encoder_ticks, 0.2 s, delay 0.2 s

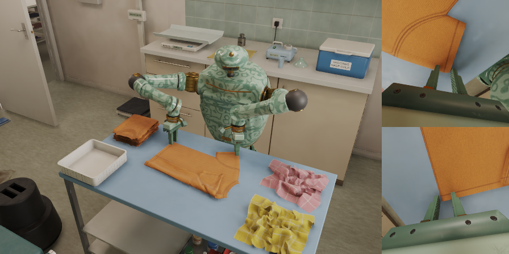R joints 120 51 -103 133 -121 98 -34, 432 -191 18, 8 0 -100, 99 -7 8, 27. L joints 141 32 -122 143 -107 75 21, 365 142 18, 7 4 -100, -87 -49 -8, 27. Torso joints 167. Base. Camera 1655 619 1001, -74 -42 -52, -49 87 -2
3410,2632,873,3563,670,3161,1657,27,3649,2417,658,3673,832,2906,2283,27,167,0,0,2048

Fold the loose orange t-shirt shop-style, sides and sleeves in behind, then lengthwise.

3402,2629,870,3561,662,3155,1662,27,3641,2414,653,3671,821,2903,2288,27,167,0,0,2048
